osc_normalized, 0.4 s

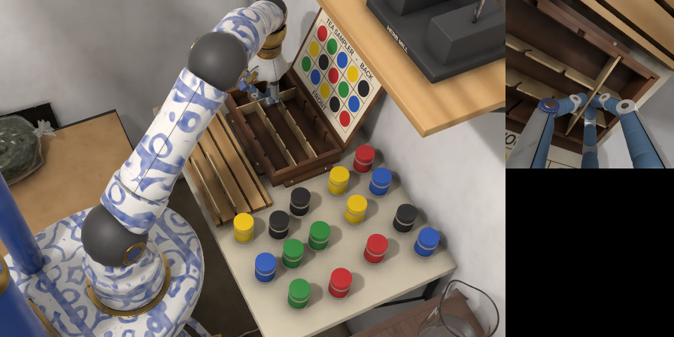R 582 165 901, -1 0 -100, 30 95 -1, 4, tips 0 -13 146, 7 5 145, -7 5 146. Base. Camera -131 -556 2054, 39 42 -82, 74 -67 1

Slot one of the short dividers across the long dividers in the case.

[-0.113, 0.039, 0.187, 0.001, 0.003, 0.069, 0.76, 0.000, -0.020, 0.004, 0.044, 0.024, 0.008, -0.040, 0.023, 0.002, 0.000, 0.000, 0.000]
